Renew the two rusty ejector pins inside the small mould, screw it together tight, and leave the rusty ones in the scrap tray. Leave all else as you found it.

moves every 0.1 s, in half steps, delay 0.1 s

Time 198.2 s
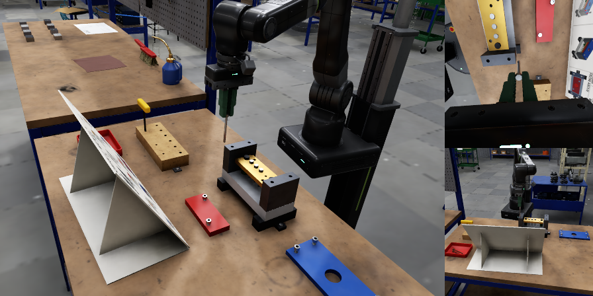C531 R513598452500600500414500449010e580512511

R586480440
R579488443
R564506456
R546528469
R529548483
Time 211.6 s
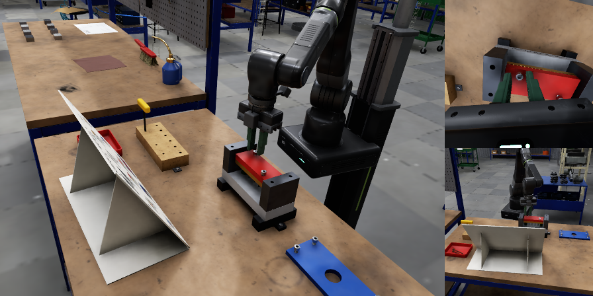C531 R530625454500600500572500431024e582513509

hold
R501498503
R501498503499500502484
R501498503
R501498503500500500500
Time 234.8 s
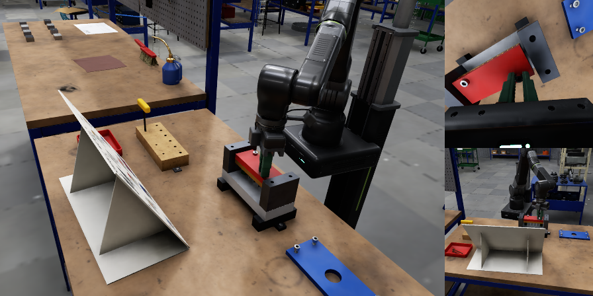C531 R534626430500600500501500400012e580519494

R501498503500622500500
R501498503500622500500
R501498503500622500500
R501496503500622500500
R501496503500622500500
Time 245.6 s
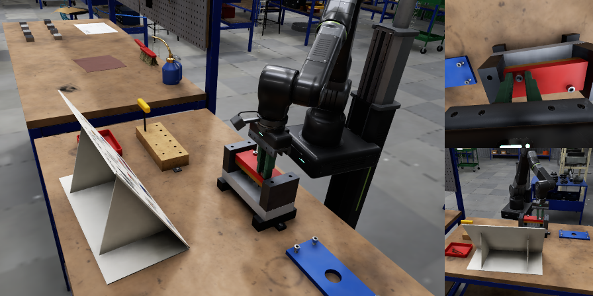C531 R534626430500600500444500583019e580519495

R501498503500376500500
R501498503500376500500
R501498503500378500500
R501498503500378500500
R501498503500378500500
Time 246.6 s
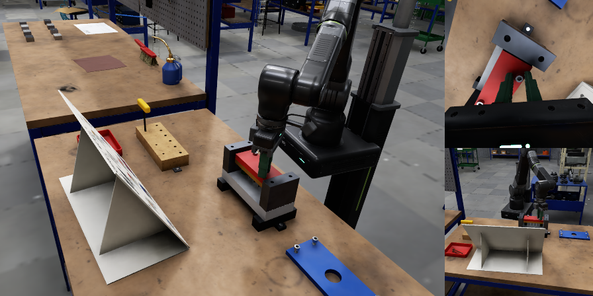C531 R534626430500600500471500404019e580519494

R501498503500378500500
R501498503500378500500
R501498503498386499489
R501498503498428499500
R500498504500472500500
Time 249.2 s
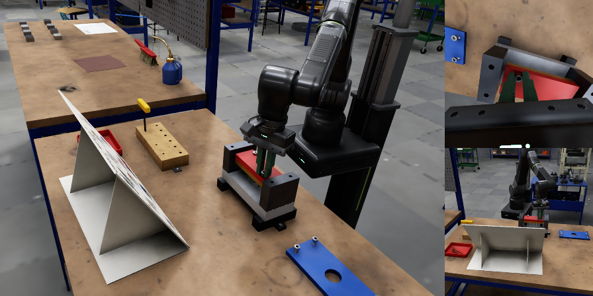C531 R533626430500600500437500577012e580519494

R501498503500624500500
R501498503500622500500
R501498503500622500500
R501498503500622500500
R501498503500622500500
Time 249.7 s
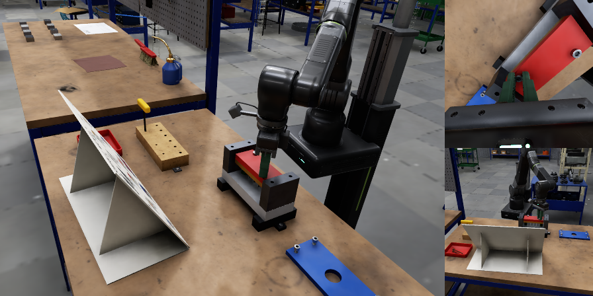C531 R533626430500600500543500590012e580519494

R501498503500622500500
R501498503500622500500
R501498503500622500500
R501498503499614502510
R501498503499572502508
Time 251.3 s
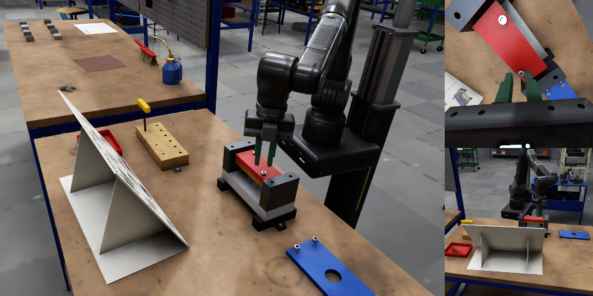C531 R532618432500600500600500495020e581517498

R436486562500452500540
R420498576500446500540
R411502585500440500540
R409502589500436500540
R408500591500436500500
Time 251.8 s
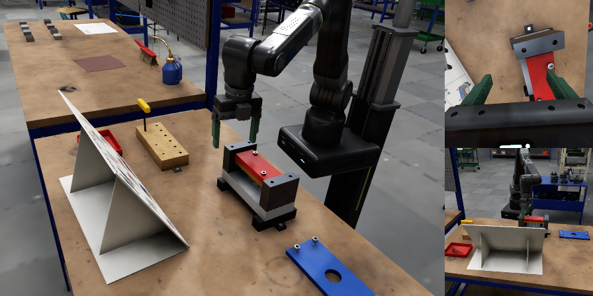C531 R512616450501600500591500542103e575516505

R406500590501436503500
R406500590501436503500
R409502589502436501500
R409502589500436500500
R409500589500434500500
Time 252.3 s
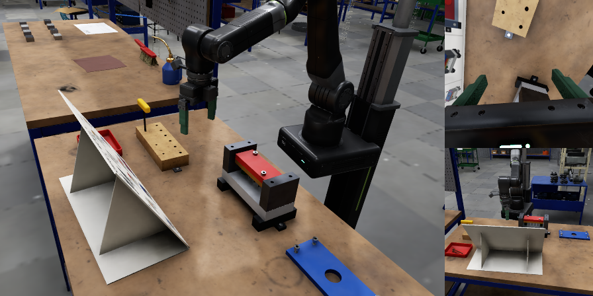C531 R485617476501600500547500588110e561518512

R409500589501434503500
R409500589501436503500
R409500589502436501500
R407502588500436500500
R410502587500438500500
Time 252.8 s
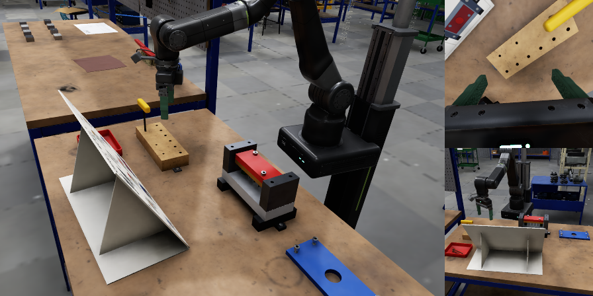C531 R463617497500600500495500600110e548523517

R418500580501442503500
R430500570501448503500
R449500553502462501500
R466500532500476500500
R485498513499488502500
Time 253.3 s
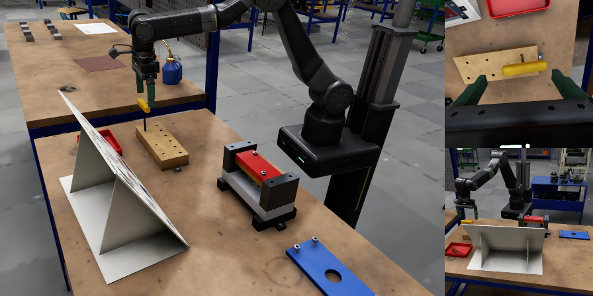C531 R444618515501600500452500588110e533532523

R497498505
hold
hold
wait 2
R504498497
R504498496
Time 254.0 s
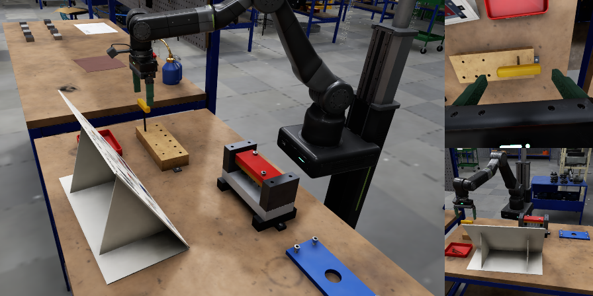C531 R443618516500600500449500586110e532533524

hold
hold
hold
R502514501500498500500
R503530499
R503542499
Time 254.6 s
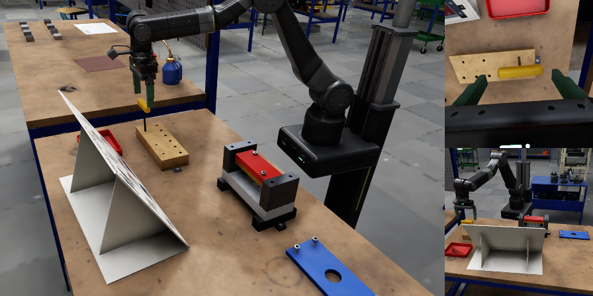C531 R443620516500600500448500586110e532533524

R503542499
R504534502
R502522501
hold
R503502499
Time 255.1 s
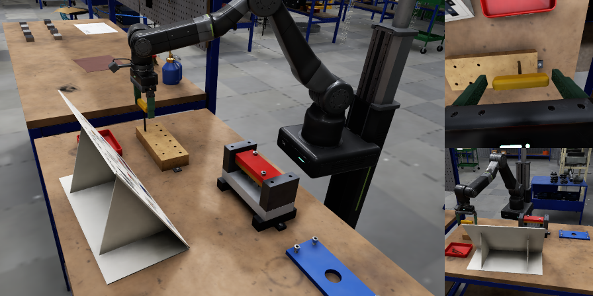C531 R443629516500600500448500586110e529536523

hold
R503498499500500500460
hold
hold
hold
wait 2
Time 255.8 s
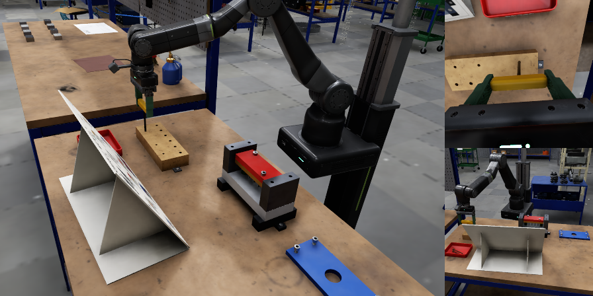C531 R443629516500600500448500586084e529536523

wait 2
R502482501
R502464501
R502442501
R502430501
R502436501
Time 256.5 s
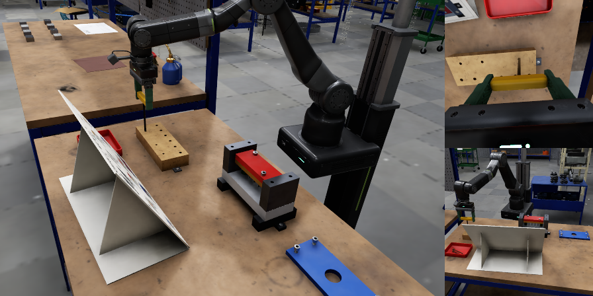C531 R443618516500600500448500586084e532533524

R503454499
R503476499
hold
hold
hold
hold
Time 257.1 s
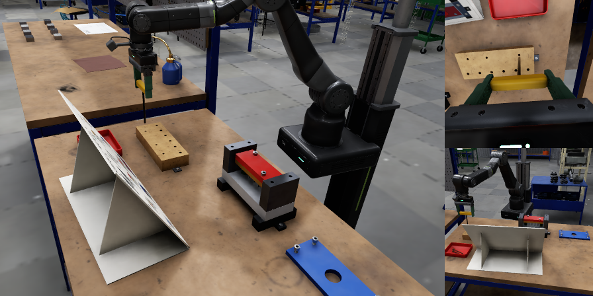C531 R443612516500600500448500586084e533532524

R519494489500490500500
R537488476500478500500
R560478460502464501500
R578474447500454500500
R592470436500446500500
R596468432500440500500
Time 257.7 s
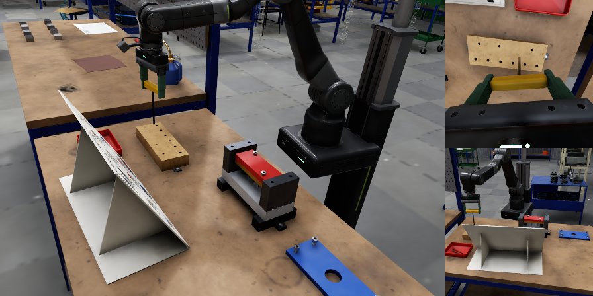C531 R454609508500600500429500571084e543525522

R599468431500438500500
R601468432500440500500
R601468432499440497500
R601468432499438497500
R599468431500438500500
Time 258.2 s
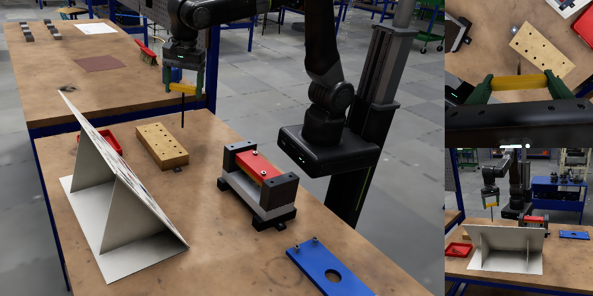C531 R483600488500600500401500517084e567514520

R601466432500438500500
R601468432499440497500
R601468432499440497500
R599468431498438499500
R598468433500440500500
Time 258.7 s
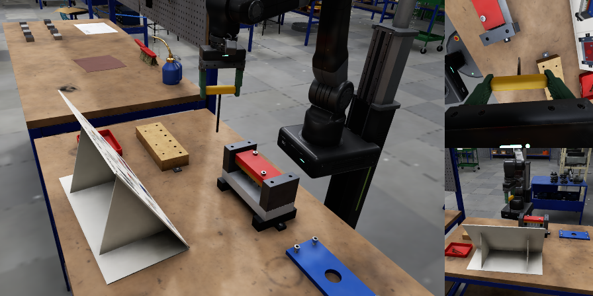C531 R506593471500600500406500466084e580510521

R588474439500446500500
R578480447498452499500
R556502463499462497500
R537522476499470497500
R518534487500476500500
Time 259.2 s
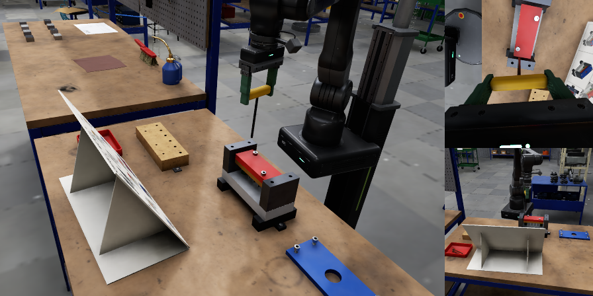C531 R528588456500600500432500427084e589508522

R506532496500482500500
R502520501500490500500
hold
R501498503
hold
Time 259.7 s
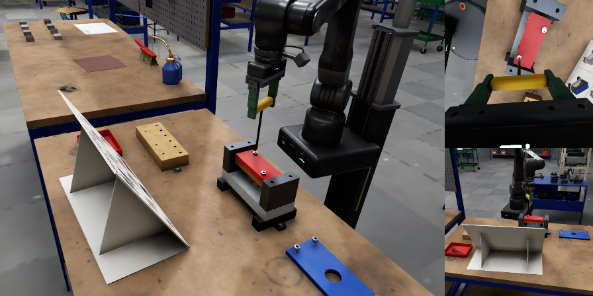C531 R530595454500600501443500418084e589508520

hold
hold
R500498504
hold
R498498504
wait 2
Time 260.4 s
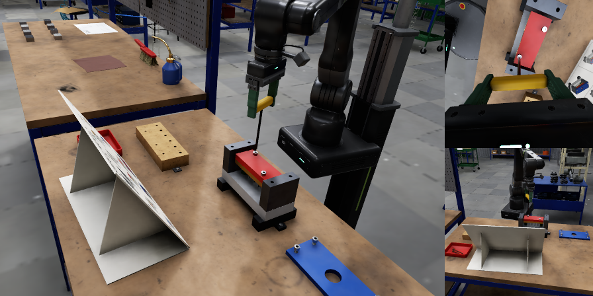C531 R530594454500600500443500418084e589508520

R501500503
R501504503
R501512503
R501518503
R501518503
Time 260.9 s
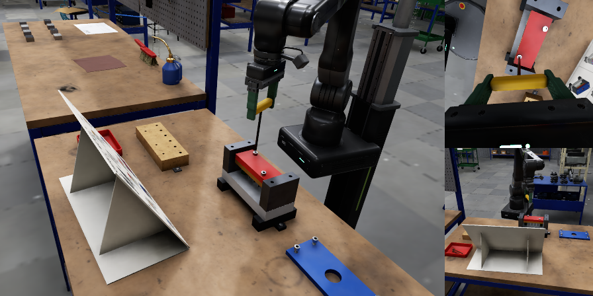C531 R530596454500600501443500418084e588508520

R501514503498520499500
R501506503500554500500
R502502501500580500500
R500502500500588500500
R500502500500590500500
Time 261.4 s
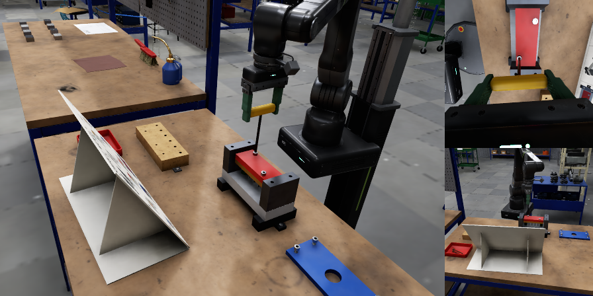C531 R530598454500600500414500448084e588509519

R500502500500590500500
R500502500500590500500
R500502500500590500500
R500502500500590500500
R500502500500590500500
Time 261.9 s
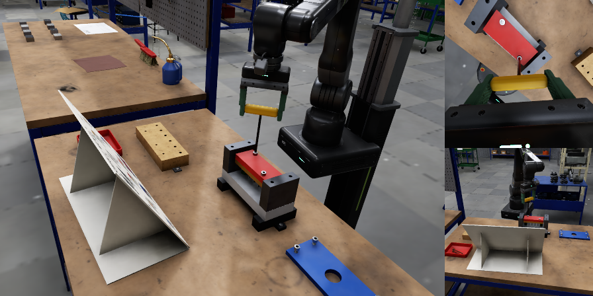C531 R530598454500600500406500535084e588509519

R500502500500590500500
R498502499500590500500
R498502499500590500500
R498502499500592500500
R497502501500592500500
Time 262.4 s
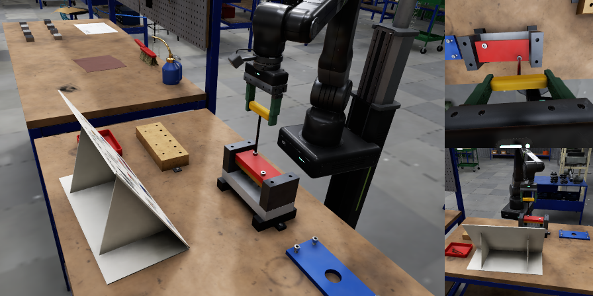C531 R530598453500600500453500588084e588509519

R497502501500594500500
R497504501501576503500
R497504501501542503500
hold
hold
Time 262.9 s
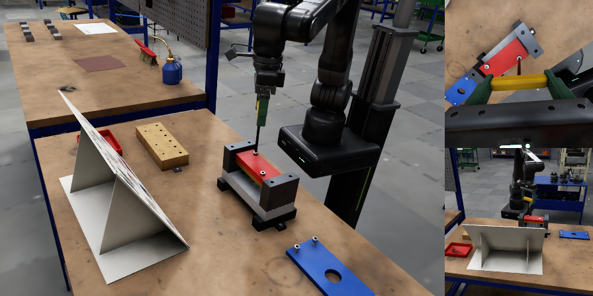C531 R530598453500600500505500600084e588509519

R497504501500536500500
R497504501500564500500
R497504501500576500500
R497504501499574502500
R497504501499552502500
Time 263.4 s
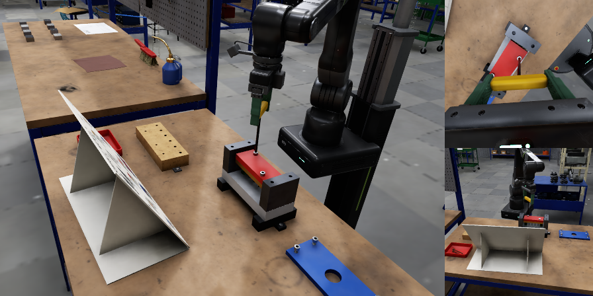C531 R530598453500600501546499589084e587509518

hold
hold
hold
R497504501498498499500
R497502501498484499500
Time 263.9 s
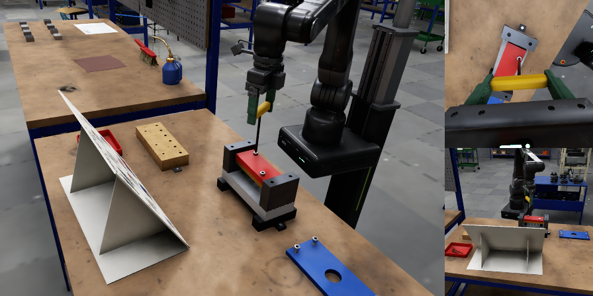C531 R530598453500600501552499585084e588509518

R499490502498474499500
R498476499499462502500
R500470491499432502500
R504478482500400500500
R506488474500384500500
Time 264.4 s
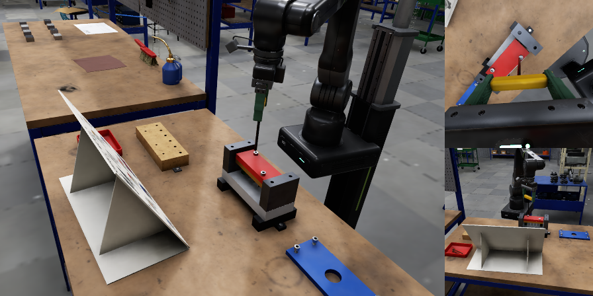C531 R530594452500600500512500599084e588509519

R506496470500382500500
R506500470500382500500
R506500470500380500500
R509498469500380500500
R509498469500380500500
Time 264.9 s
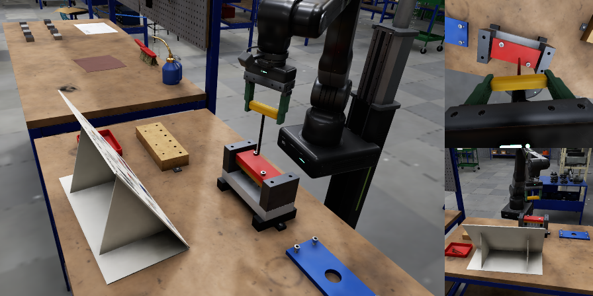C531 R531594442500600500412500547084e587511513

R506498470500380500500
R506498470498382499500
R506498470500382500500
R506498470500382500500
R506504474500390500500
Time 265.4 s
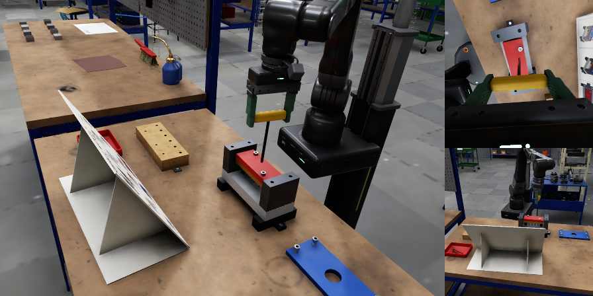C531 R533593434500600500418500443084e585513507

R505506480498404499500
R503504490498442499500
R501500498499478502500
hold
R503496504500500500500
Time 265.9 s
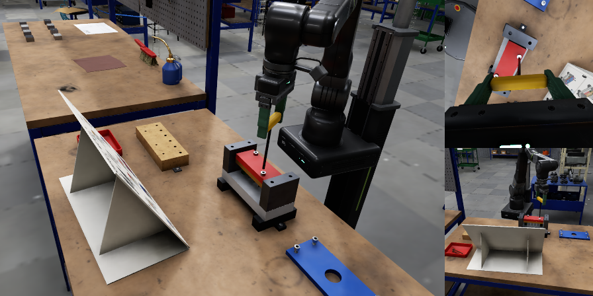C531 R533595430500600500452500412084e585514505

R500498504
R500500504
R501508503
R501514503
R501518503
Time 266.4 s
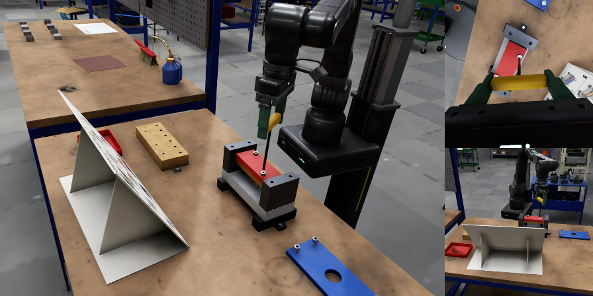C531 R534596431500600500452500412084e585514504

R500516504500506500500
R500510504500536500500
R501508503500568500500
R501508503503586499500
R501508503503590499500
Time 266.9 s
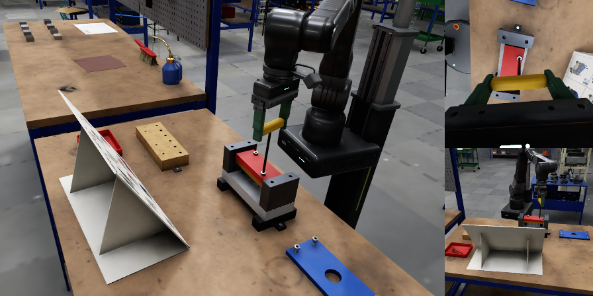C531 R534598430500600499426499433084e585514504

R501502503502590501500
R501502503502588501500
R501502503501588498500
R501502503501590498500
R501502503500590500500
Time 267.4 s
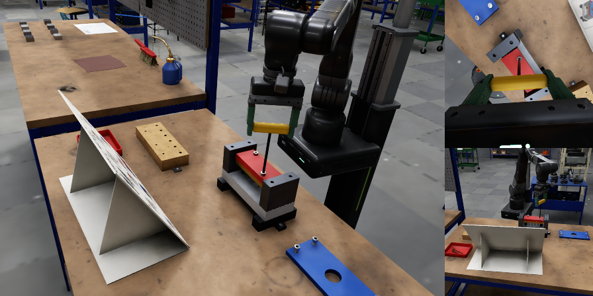C531 R534598430500600499400500508084e585514504

R501502503500590500500
R501502503501590498500
R499502502501590498500
R501502503501588498500
R501502503501590498500
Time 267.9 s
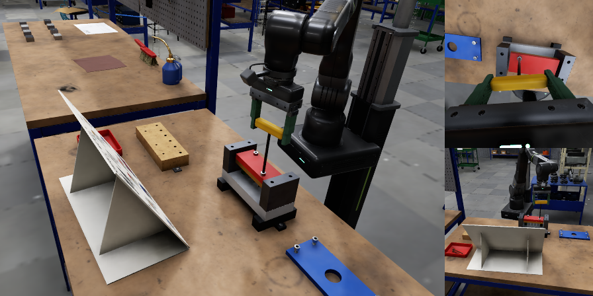C531 R533598430499600500438500578084e584514503

R501502503501590498500
R501502503501586498500
R501502503501556498500
R501502503501524498500
hold
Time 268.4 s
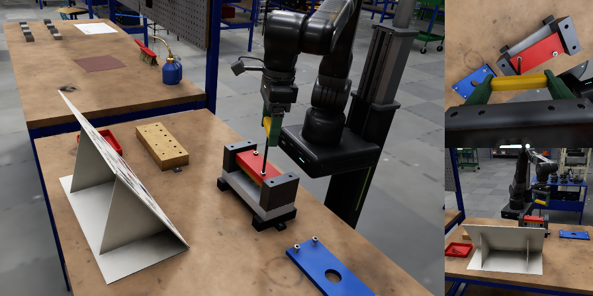C531 R533599430499600500495500600084e584514503

hold
R502502501501536498500
R502502501501568498500
R501502503501582498500
R501502503501584498500
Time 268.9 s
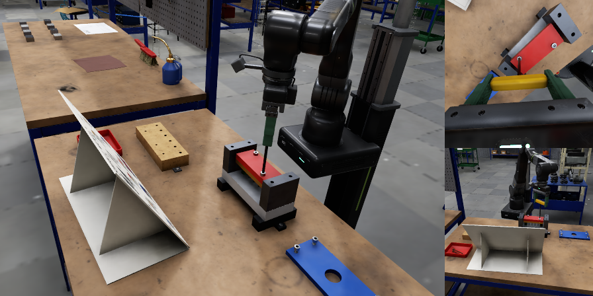C531 R533599430499600500530500595084e584514503

R501502503501586498500
R501502503498582499500
R501502503498556499500
hold
hold
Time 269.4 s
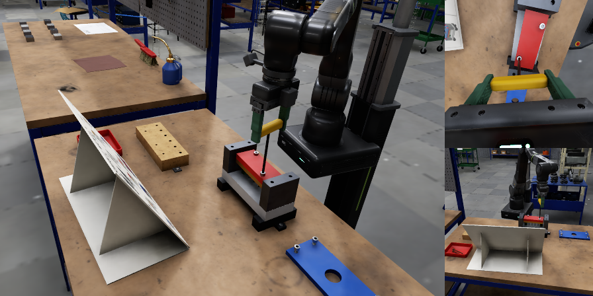C531 R533598430499600500571501571084e584514503

hold
R501502503499498497500
R501500503501486498500
R501482503500484500500
R498462504500488500500
R488448514498488499500
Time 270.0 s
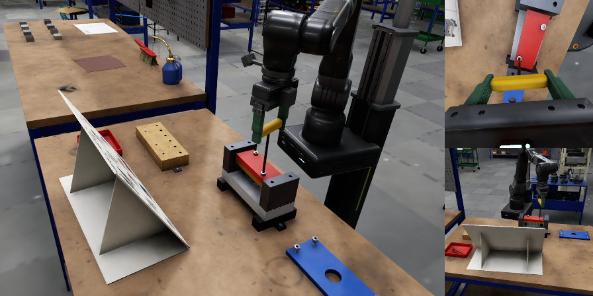C531 R533598430500600501566500575084e584514503

R478454527498484499500
R457476546500480500500
R439496561500476500500
R422510575500472500500
R414514584500470500500
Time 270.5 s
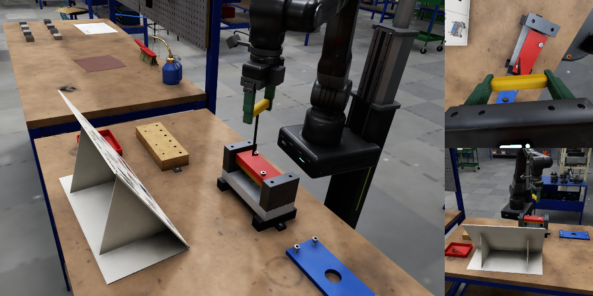C531 R522590440501600500550500586084e581513509

R409516589501468503500
R409516589501466503500
R411516590502466501500
R411518590500466500500
R409516589500466500500
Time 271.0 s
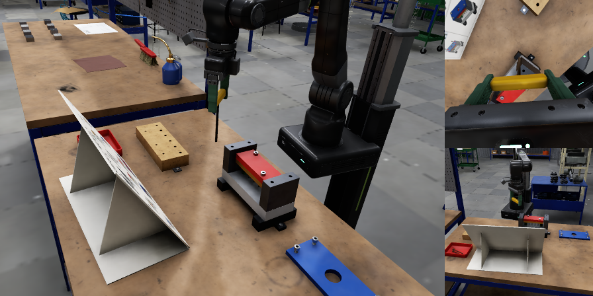C531 R498595463500600500522500598084e571514514

R409516589501468503500
R409516589501468503500
R412516588502466501500
R410516587500466500500
R410516587499466502500
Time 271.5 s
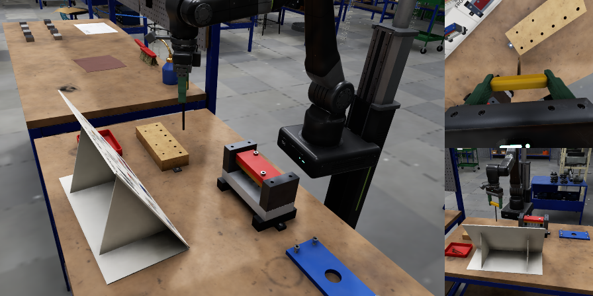C531 R476599484500600500494500600084e560517517

R411516590501466503500
R413516586502468501500
R418516580502470501500
R427518571499472502500
R446528556499476502500
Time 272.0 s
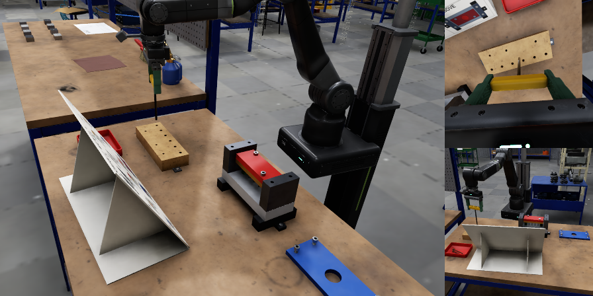C531 R452604507501600500465500594084e542526522

R463542538502480501500
R482544518502484501500
R496536504500490500500
R502520501
R504506500499498502500
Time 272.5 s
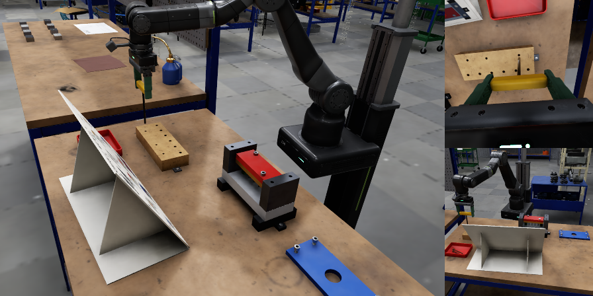C531 R443614516501600500449500586084e532533524

hold
R503496499
hold
hold
R503498499
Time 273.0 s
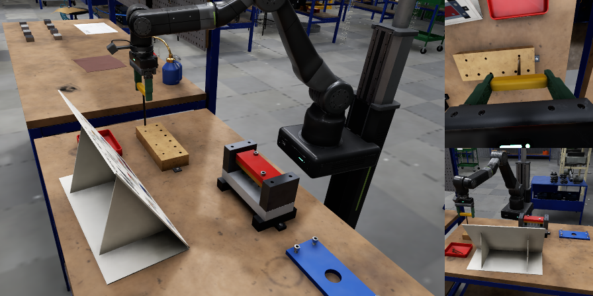C531 R443615516500600500449500586084e533532524

R504498497
hold
hold
hold
R502508501
R502518501
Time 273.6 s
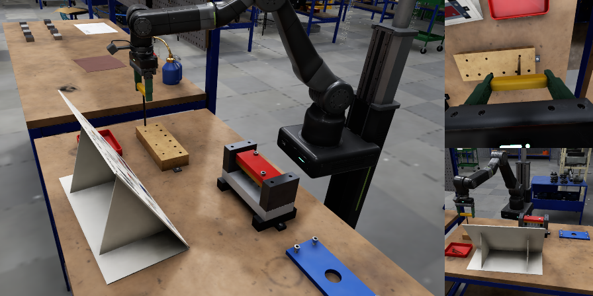C531 R443615515500600500449500586084e533532524

R502524501
R502522501
R502516501
R502512501
R503506499
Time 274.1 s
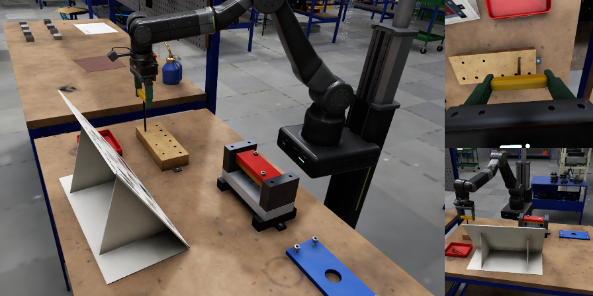C531 R443620515500600500449500586084e532534524

R503502499
hold
hold
R502508501
R504520502
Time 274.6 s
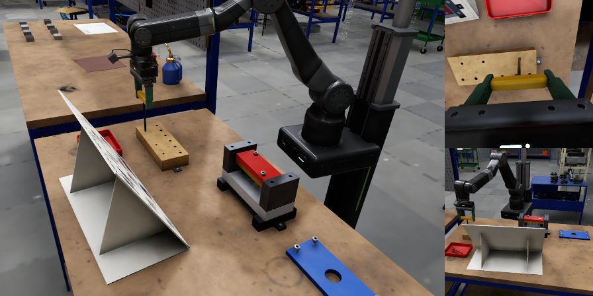C531 R443621515500600500449500586084e531534523

R502526501
R503526499
R503520499
R503514499500500500520
R502506501
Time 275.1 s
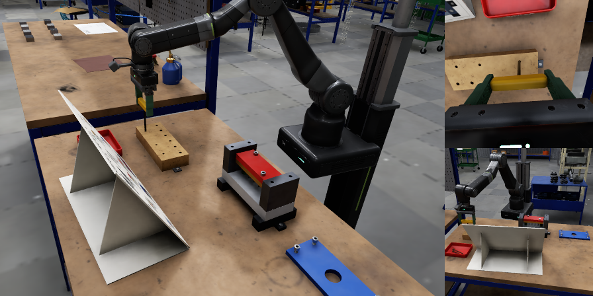C531 R443628515500600500449500586084e530536523

hold
hold
hold
hold
hold
